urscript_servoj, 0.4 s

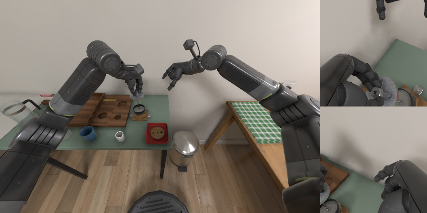R joints 90 48 -67 96 85 -57 55, 584 -118 212, -6 61 -79, 100 10 0, 58, tips 15 -3 124, 15 97 125, 6 44 74, -10 40 66, -21 39 59. L joints 79 18 -47 94 52 -94 26, 565 34 179, 0 0 -100, -87 49 0, 14, tips 15 -33 124, 24 -61 125, 6 -62 125, -11 -43 56, -22 -42 51. Torso joints 212. Base. Camera 140 -14 499, 69 -11 -71, -15 -99 2
servoj([1.5742, 0.8337, -1.1720, 1.6757, 1.4829, -0.9984, 0.9535]) # right
rq_move(101) # right
set_thumb([0.015, -0.003, 0.124]) # right
set_index([0.015, 0.097, 0.125]) # right
set_middle([0.006, 0.044, 0.074]) # right
set_ring([-0.010, 0.040, 0.066]) # right
set_little([-0.021, 0.039, 0.059]) # right
servoj([1.3802, 0.3152, -0.8237, 1.6375, 0.9075, -1.6441, 0.4618]) # left
rq_move(219) # left
set_thumb([0.015, -0.033, 0.124]) # left
set_index([0.024, -0.061, 0.125]) # left
set_middle([0.006, -0.062, 0.125]) # left
set_ring([-0.011, -0.043, 0.056]) # left
set_little([-0.022, -0.042, 0.051]) # left
set_torso([0.212])
set_base([0.000, 0.000, 0.0000])

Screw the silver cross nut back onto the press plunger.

servoj([1.3874, 0.3216, -0.7602, 1.4617, 1.2335, -1.5685, -0.1556]) # left
rq_move(254) # left
set_thumb([0.014, -0.043, 0.121]) # left
set_index([0.023, -0.057, 0.124]) # left
set_middle([0.006, -0.058, 0.124]) # left
set_little([-0.022, -0.042, 0.052]) # left
